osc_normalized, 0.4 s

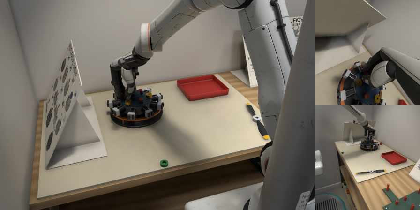R 711 221 99, 5 2 -100, 89 44 5, 7, tips 21 50 176, 34 77 178, 9 79 177, -15 61 80, -31 60 72. Base. Camera -247 370 628, 82 -24 -52, -29 -96 -2

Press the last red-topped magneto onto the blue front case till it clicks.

[0.004, 0.001, 0.042, 0.000, 0.000, 0.000, 1.00, 0.000, 0.000, 0.000, 0.000, 0.000, 0.000, 0.000, 0.000, 0.000, 0.000, 0.000, 0.000, 0.000, 0.000, 0.000, 0.000, 0.000, 0.000]
